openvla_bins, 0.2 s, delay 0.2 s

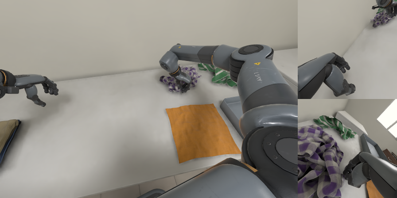R 199 -68 794, 0 65 76, 100 3 -2, 0, tips 16 47 119, 24 54 124, 6 55 123, -13 52 121. L -407 -7 522, -1 66 75, -18 74 -65, 45, tips 17 -16 124, 26 -77 125, 6 -78 124, -15 -78 121. Base. Head -23 49. Camera 1386, 0 -66 -75

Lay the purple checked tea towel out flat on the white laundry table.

126 124 116 128 128 128 0 128 128 128 128 128 128 128 128 128 128 128 128 128 128 128 128 128 128 122 128 128 128 128 128 128 128 128 128 128 128 128 128 128 128 128 128
